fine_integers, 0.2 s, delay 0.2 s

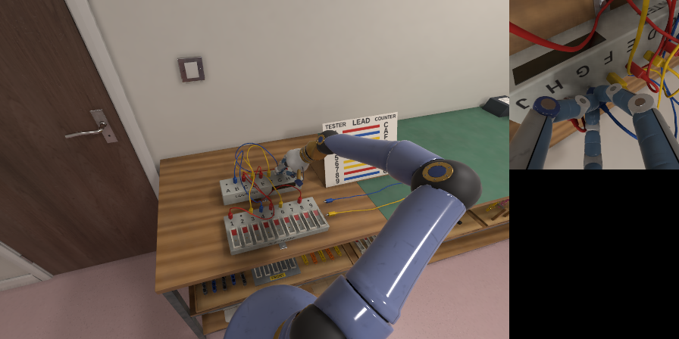R 608 -131 891, 46 40 -80, 57 56 60, 1, tips 0 -2 141, 12 1 146, -11 4 145. Base. Head -15 44. Camera 18 130 1509, 70 -19 -69, -26 -97 0
60761,-13122,89063,10686,25225,8283,93,0,-211,14081,1159,149,14588,-1095,383,14511,0,0,0,-2640,7665

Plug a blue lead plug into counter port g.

60844,-13157,87959,10732,25235,8293,1713,0,845,13411,-1862,-1057,12358,1716,-970,12445,1,4,1,-2640,7665
